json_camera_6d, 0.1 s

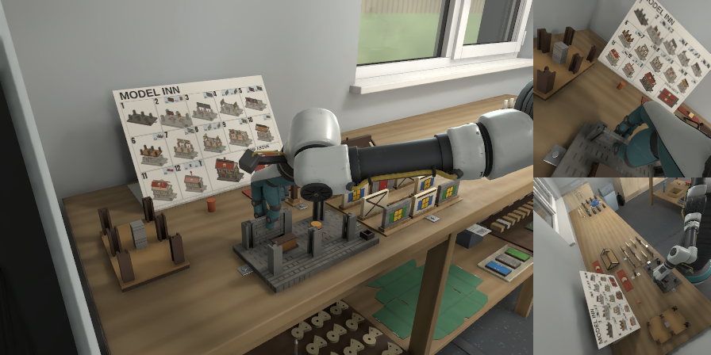R 0 82 685, -3 91 42, -51 -37 78, 4, tips 16 35 124, 24 54 126, 6 55 125, -10 42 56, -22 42 51. Base. Camera 400, -2 -92 -40
{"arm": {"position": [0.000, 0.082, 0.685], "rotation": [-0.859, 0.194, -0.474, -0.512, -0.370, 0.775], "gripper": 0.004, "thumb": [0.016, 0.035, 0.124], "index": [0.024, 0.054, 0.126], "middle": [0.006, 0.055, 0.125], "ring": [-0.010, 0.042, 0.056], "little": [-0.022, 0.042, 0.051]}, "base": [0.000, 0.000, 0.000]}

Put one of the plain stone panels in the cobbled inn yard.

{"arm": {"position": [0.000, 0.085, 0.686], "rotation": [-0.859, 0.193, -0.474, -0.512, -0.371, 0.775], "gripper": 0.000, "thumb": [0.018, 0.045, 0.121], "index": [0.022, 0.047, 0.124], "middle": [0.006, 0.051, 0.124], "ring": [-0.010, 0.042, 0.057], "little": [-0.021, 0.041, 0.052]}, "base": [0.000, 0.000, 0.000]}
